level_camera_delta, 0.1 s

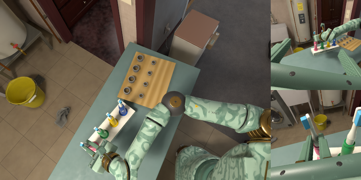R -217 749 49, -79 42 45, 49 0 87, 14. L 22 573 -332, -51 7 86, 84 28 47, 110. Base. Camera 1781, -3 93 36, 100 3 0

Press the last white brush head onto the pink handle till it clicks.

R500501500500498500486 L500500500 B500500500
